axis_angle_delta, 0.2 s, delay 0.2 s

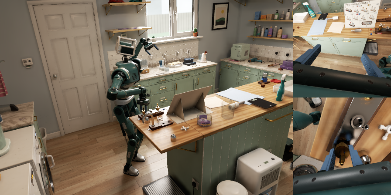R 286 -289 953, -1 0 -100, 99 -11 -1, 36. L 204 432 1379, 73 -37 -57, -63 -69 -36, 110. Base. Camera 899 -1941 1811, -30 87 -38, 95 30 -6

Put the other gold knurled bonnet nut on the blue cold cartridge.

right position: 0.0 0.0 -0.1; rotation: 0.00 0.00 -1.00 28.8; gripper: 2.6
left position: 0.0 0.0 0.0
base: 0.0 0.0 0.0
